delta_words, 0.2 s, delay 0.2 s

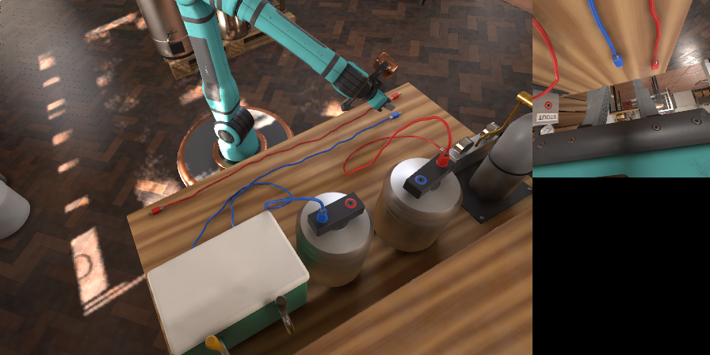R 328 805 841, 66 70 26, -38 1 93, 37. Camera 893, -8 82 57, 100 10 0

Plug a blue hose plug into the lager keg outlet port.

R right 12 down 12 away 1 ccw 1 tipright 1
